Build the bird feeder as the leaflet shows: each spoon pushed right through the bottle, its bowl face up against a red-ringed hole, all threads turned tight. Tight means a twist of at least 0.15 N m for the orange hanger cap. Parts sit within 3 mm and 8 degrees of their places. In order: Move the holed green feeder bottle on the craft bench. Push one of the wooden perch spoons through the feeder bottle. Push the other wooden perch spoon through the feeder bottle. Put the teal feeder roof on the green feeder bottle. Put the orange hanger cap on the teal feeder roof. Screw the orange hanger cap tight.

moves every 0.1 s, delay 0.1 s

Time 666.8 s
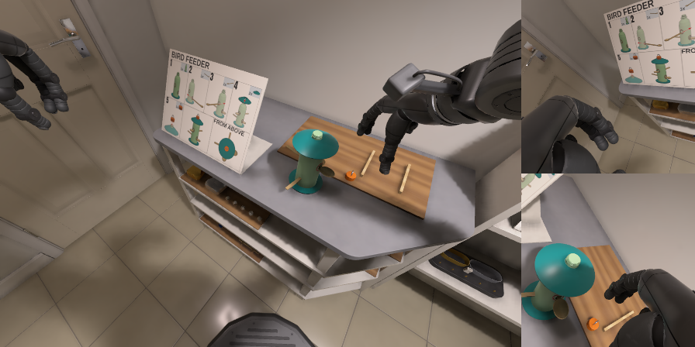C549 R558565327497600504493496600080t515498625i524591625m506596625r490540567l478539560e629533261 L421540317500600500523500403028t515475625i523432625m507431626r490460566l479461560e370526249

R522506527499482499500i500488500m500488500
R522506528500482499500t500503498i500488500m500488500
R522507528500482499500t500508499i500495500m500488500
R522508528500482499500t500511500i500496500m500495500
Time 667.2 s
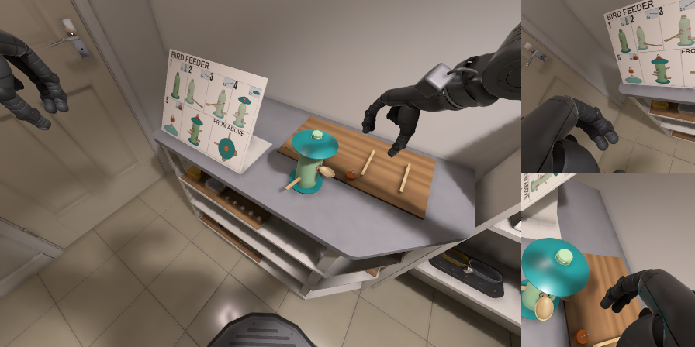C549 R565567337497600502471497596061t515505624i524579625m506583625r490540566l478539560e630537260 L421540316500600500523500403028t515475625i523432625m507431626r490460566l479461560e370525249

R520511528500482499500t500511500m500495500
R518516526500482499500t500503500i500496500m500498500
R514525524500482498500t500499500i500499500m500499500e495508512
R510535521500483498500t500499500e494510513
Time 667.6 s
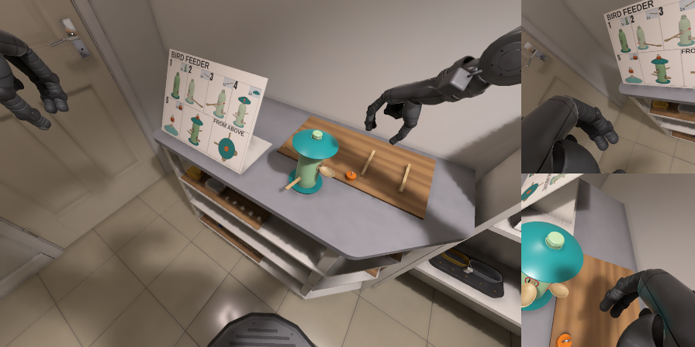C549 R574575349498600500445499583047t515514624i524575625m506577625r490540566l478539560e628541264 L421539316500600500523500403028t515475625i523432625m507431626r490460566l479461560e370525249

R502544516500486499500t500505500i500499500m500498500r500500499l501501499e494513513
R495547509501490500500t500503500i500501500m500499500r500501500l500501500
R492550503500494499500t500504500i500499500m500498500r500500499
R492547501500495499500t499500500i500501500m500501500r500500501
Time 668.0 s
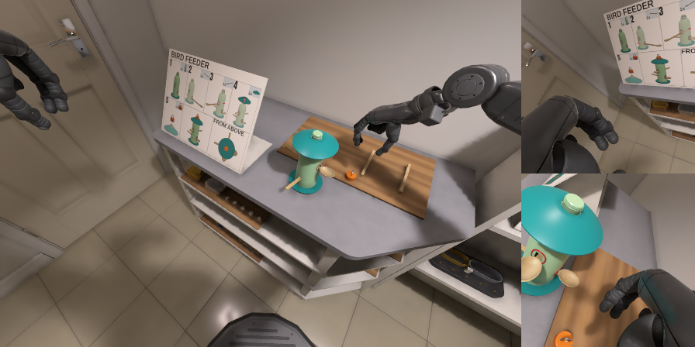C549 R574592354499600500433500574043t515517624i524575625m506576625r490540566l479539559e626546268 L421540316500600500523500403028t515475625i523432625m507431626r490460566l479461560e370525249

R494540500
R497531500m500501500
R500519499501500500500
hold
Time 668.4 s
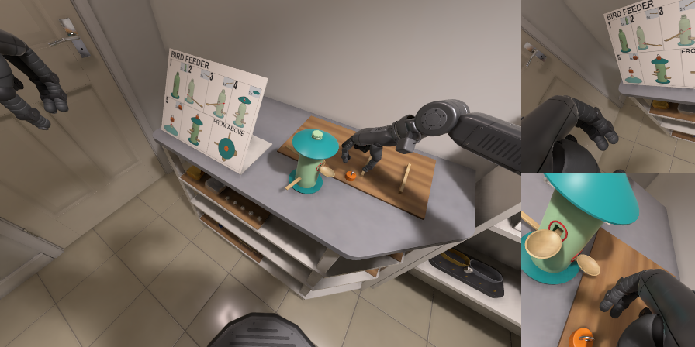C549 R572608354500600499430501572044t515517624i524576625m506577625r490540567l478540560e625552270 L421540316500600500523500403028t515475625i523432625m507431626r490460566l479461560e370525249

R501500499
R500499499
hold
R500506499
R500515499e499502501
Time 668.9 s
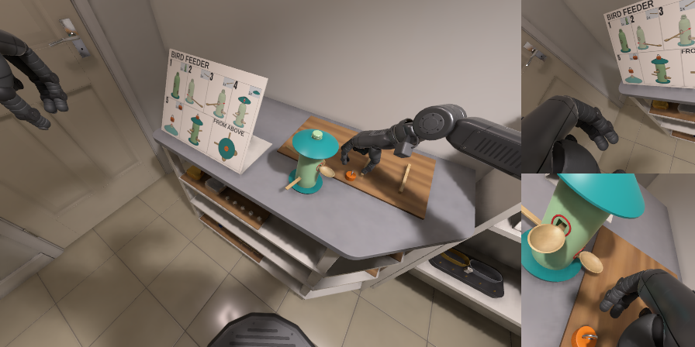C549 R572609355500600500430500572044t515517624i524576625m506577625r490540567l478540560e625553270 L421540316500600500523500403028t515475625i523432625m507431626r490460566l479461560e370525249

R500520499
R500516499
R500515499
R500514499
